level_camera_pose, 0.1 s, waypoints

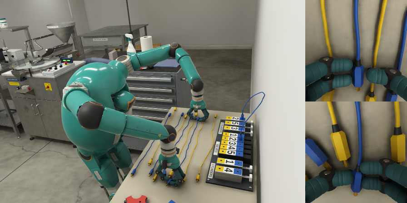R 4 741 755, -2 100 -7, 87 -2 -49, 7, tips 0 -11 125, 12 12 127, -12 13 128. L 208 738 1242, 3 100 6, -93 1 37, 16, tips 0 21 127, 12 -12 130, -12 -12 131. Base. Camera 737, -4 43 90, 100 10 0
R501685439498600493587498451007t500500500i500500500m500500500 L552685561503600506407501537016t500500500i500500500m500500500 B500500500

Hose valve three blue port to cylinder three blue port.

R500686439497600494588499452000t500515491i500486494m500484492 L552686560504600506407501537013t500502503i500505501m500506500 B500499500
